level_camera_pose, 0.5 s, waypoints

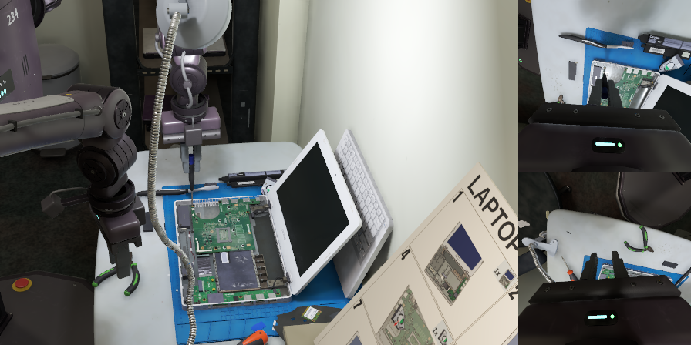R -195 766 789, 0 100 0, -47 0 88, 26. L -107 798 1108, 0 100 0, 97 0 25, 11. Base. Camera 916, 2 59 81, 100 -4 0
R451692447500600500453500588026 L473700527500600500597500525011 B500500500

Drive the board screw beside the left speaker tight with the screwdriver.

L474700527501600500570499428000
